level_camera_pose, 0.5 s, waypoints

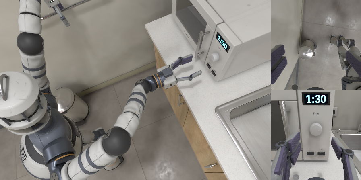R 130 681 409, 94 0 35, 35 0 -94, 68. L -451 580 684, 0 100 0, 49 0 -87, 120. Camera 1747, -15 90 42, 99 17 0
R532670352594500535535500406068 L387645421500600500549500413120

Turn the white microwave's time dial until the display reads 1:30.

done
